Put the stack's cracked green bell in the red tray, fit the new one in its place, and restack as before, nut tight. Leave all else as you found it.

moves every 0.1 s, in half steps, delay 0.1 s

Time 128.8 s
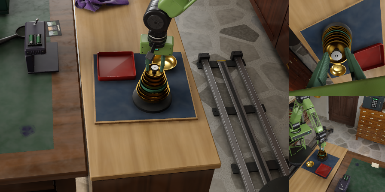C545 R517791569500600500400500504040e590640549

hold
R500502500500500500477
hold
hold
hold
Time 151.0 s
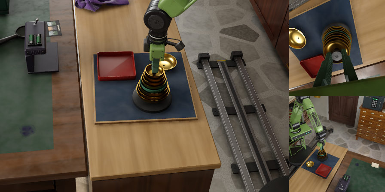C545 R517790569500600500509500400024e590640549

R499498498500418500500
R499498498500418500500
R499498498500420500500
R499498498498420500500
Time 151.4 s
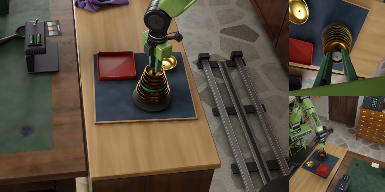C545 R517790569500600500565500424024e590640549

R499498498498418500500
R499498498500418500500
R499498498500418500500
R499498498500418500500
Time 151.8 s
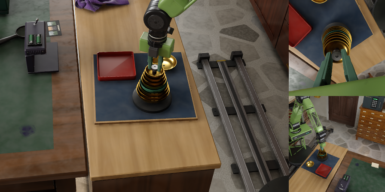C545 R517790569500600500597500475024e590640549

R499498498498418501500
R500498498498418500500
R500498498500420500500
R500498498500420500500
